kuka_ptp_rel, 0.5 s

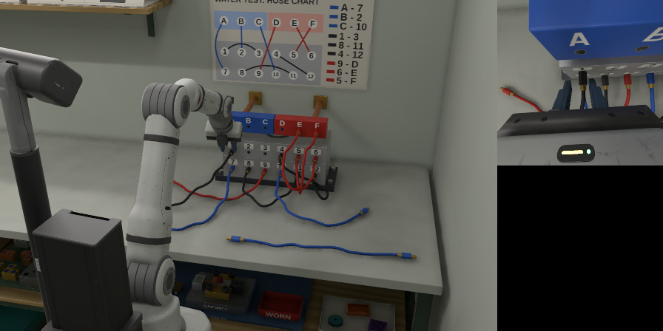R joints -3 21 94 5 33 -8, 708 45 994, 52 7 -85, 14 -99 0, 29. Torso joints 377. Base. Camera -847 -581 1739, 85 30 -44, 33 -94 -1

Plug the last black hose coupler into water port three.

PTP_REL {A1 -0.34, A2 -6.84, A3 9.17, A4 23.36, A5 5.99, A6 -44.06}
GRIP(35.5)
